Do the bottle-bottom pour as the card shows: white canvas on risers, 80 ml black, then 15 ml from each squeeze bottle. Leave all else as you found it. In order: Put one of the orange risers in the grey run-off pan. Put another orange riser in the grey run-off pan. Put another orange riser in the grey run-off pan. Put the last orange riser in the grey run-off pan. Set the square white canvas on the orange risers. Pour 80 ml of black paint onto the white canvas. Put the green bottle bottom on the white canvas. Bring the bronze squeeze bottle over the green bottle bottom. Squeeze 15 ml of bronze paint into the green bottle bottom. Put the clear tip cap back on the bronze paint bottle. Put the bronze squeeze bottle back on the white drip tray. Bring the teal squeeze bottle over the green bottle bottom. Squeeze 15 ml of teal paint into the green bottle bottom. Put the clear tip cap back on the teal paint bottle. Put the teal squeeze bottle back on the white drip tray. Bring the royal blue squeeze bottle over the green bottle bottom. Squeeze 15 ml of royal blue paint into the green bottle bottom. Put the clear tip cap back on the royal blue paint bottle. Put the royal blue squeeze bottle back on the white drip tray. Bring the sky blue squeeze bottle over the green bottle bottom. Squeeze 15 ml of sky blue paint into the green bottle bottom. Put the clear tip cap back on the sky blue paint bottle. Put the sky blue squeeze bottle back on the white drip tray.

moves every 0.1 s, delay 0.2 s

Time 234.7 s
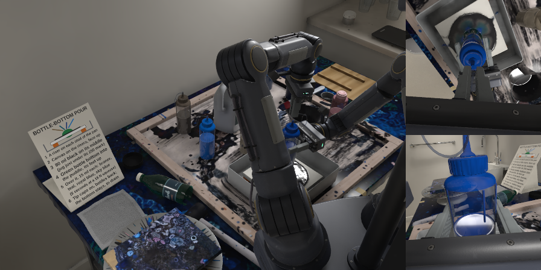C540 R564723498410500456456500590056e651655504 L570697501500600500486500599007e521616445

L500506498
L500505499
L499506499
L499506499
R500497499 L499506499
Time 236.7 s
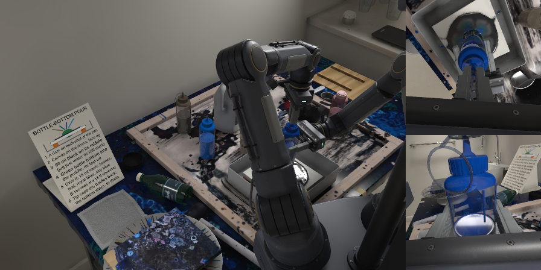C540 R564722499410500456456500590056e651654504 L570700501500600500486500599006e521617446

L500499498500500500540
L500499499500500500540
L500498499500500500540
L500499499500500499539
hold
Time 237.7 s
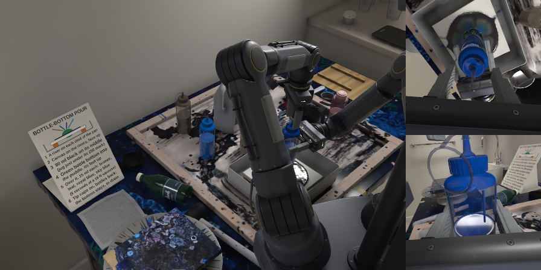C540 R565722499410500456456500590056e651655504 L570701501502600500485500599054e520616445

L500508499505489486500
L500507499505488486500
L500507499505488486500
L500508499505488486500
L500507500505489486500
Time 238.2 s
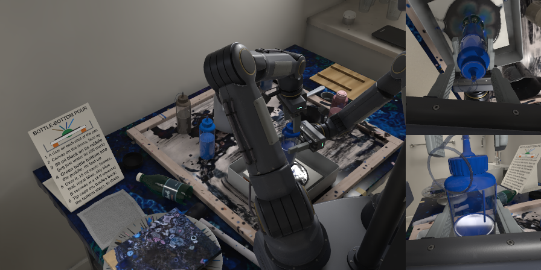C540 R565722499410500456456500590056e651655504 L570705501525596512464498593054e511616438

L500505500503491489500
hold
L500500499501499499500
hold
L500499498500500500494
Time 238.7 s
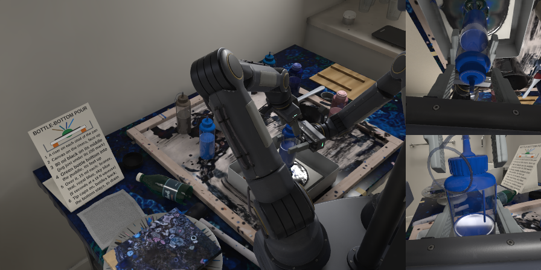C540 R565722499410500456456500590056e651655504 L570708501537591520452500588054e507616435

hold
hold
L500500499500500500494
hold
L500499499500500500494
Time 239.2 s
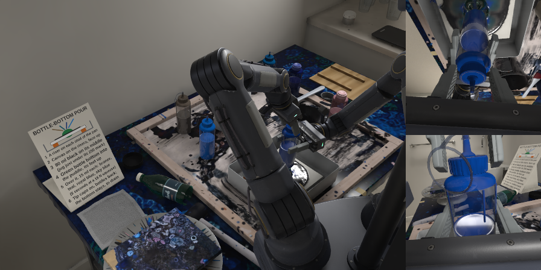C540 R565722499410500456456500590056e651655504 L570707501537591520452500588042e507616435

hold
L500499499501500500494
hold
hold
hold
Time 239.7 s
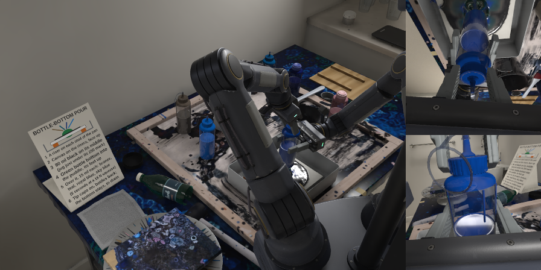C540 R565722499410500456456500590056e651655504 L570708501537591520452500588039e507616435

hold
R500499499500500500527
hold
hold
hold
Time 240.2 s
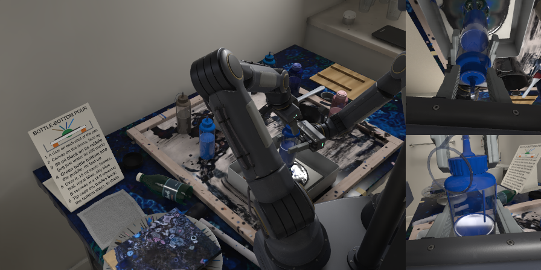C540 R564722499410500456456500590056e651655504 L570708501537591520452500588039e507616435

hold
hold
hold
hold
R507500502e500499500
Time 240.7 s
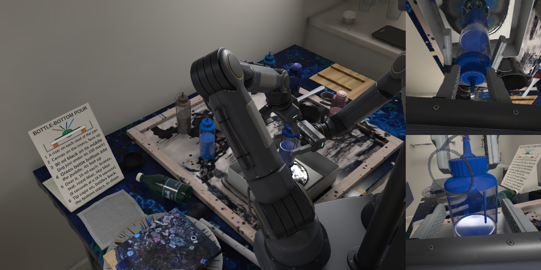C540 R564722499410500456456500590083e651655504 L570708501537591521452500588039e507616435

R519500508e505499499
R527499513 L501493499
R530499514 L501482499
R530499513 L500469499500501500500
R529499513 L499460499
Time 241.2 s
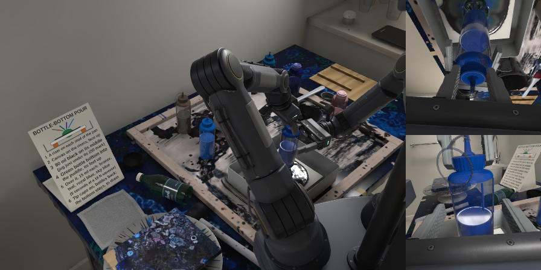C540 R574722504410500456456500590083e655654503 L570704501537591521452500588039e507615433

R521499510 L500456499
R510500504 L500455499
L492459504500497500500
L479468513500493500500
L467479521500489500500
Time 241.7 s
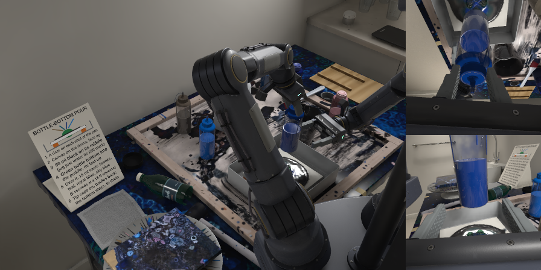C540 R584722508410500456456500590083e659654503 L569683502537591520451500587039e508611424

L459491526500487500500
L455497528501485500500
L455499528501485500500
L455499528501485500500
L454499528500485500500
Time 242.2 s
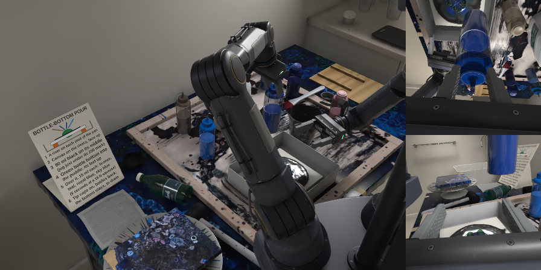C540 R583723508410500456456500590083e659654503 L548677516531591529432500573039e506612425

L454499528500485500500e491512516
L455499528501485500500
L455499528501485500500
L454498528500485500500
L455499528500485500500
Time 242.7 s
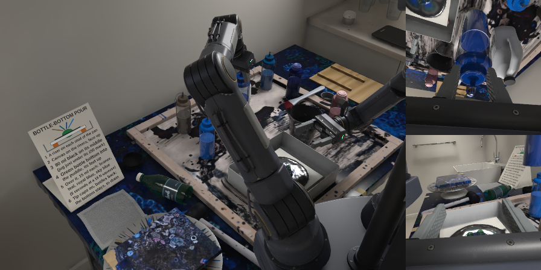C540 R583722508410500456456500590083e659654503 L525678531523591535416500554039e503618433

L456499528501485501500
L456501527501486501500
L458505525501487500500
L467515520501489500500
L481527511500493500500
